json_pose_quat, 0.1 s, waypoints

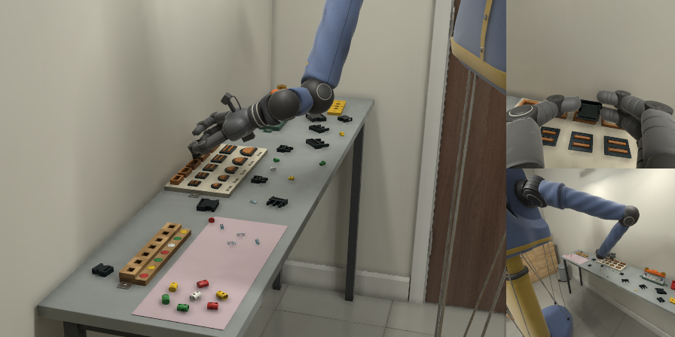R 670 -578 81, 82 -35 -45, -30 -94 18, 27, tips 0 -27 160, 15 18 159, -15 26 161. Base. Camera 647 1338 722, -6 -93 -35, -100 6 1
{"arm": {"position": [0.670, -0.578, 0.081], "rotation": [0.156, 0.848, -0.082, 0.500], "gripper": 0.027, "thumb": [0.000, -0.027, 0.160], "index": [0.015, 0.018, 0.159], "middle": [-0.015, 0.026, 0.161]}, "base": [0.000, 0.000, 0.000]}

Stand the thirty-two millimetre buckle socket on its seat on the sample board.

{"arm": {"position": [0.675, -0.580, 0.077], "rotation": [0.156, 0.849, -0.081, 0.498], "gripper": 0.012, "thumb": [0.000, -0.021, 0.157], "middle": [-0.015, 0.017, 0.156]}}
